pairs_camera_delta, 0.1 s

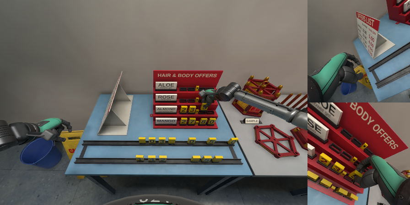R 298 13 726, 1 68 73, 0 -73 68, 7, tips 16 36 124, 23 58 125, 6 57 125, -10 43 56, -22 42 51. L -378 146 530, 0 70 72, 0 72 -70, 5, tips 15 -39 124, 21 -82 125, 6 -37 72, -10 -40 66, -22 -39 60. Base. Head 0 46. Camera 669, 0 -70 -72

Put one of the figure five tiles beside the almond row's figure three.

R: position x=-1 y=+3 z=+3 rotation rx=-0.1 ry=-0.1 rz=-0.1 grip=-6 thumb thumb_x=+1 thumb_y=+14 thumb_z=-5 index index_x=-1 index_y=-8 index_z=-3 middle middle_x=-1 middle_y=-8 middle_z=-4 ring ring_x=+0 ring_y=+0 ring_z=+0 little little_x=+0 little_y=+0 little_z=+0 | L: position x=+0 y=+0 z=+0 grip=-1 thumb thumb_x=+0 thumb_y=-1 thumb_z=-1 index index_x=+0 index_y=+0 index_z=+0 middle middle_x=+0 middle_y=+0 middle_z=+0 ring ring_x=+0 ring_y=-1 ring_z=-1 little little_x=+0 little_y=+0 little_z=+0 | base forward=+0 left=+0 turn_left=+0.0
